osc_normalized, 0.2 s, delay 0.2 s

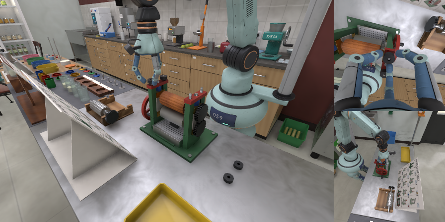R 403 -134 230, -1 1 -100, -29 -96 -1, 34, tips 0 -25 147, 22 12 147, -22 13 147. Base. Camera 751 278 424, -61 -59 -52, -69 72 -1

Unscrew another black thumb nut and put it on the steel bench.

[0.000, 0.000, 0.000, 0.003, -0.001, -0.713, 0.66, 0.000, 0.028, -0.002, -0.028, -0.010, 0.000, 0.025, -0.016, 0.000, 0.000, 0.000, 0.000]
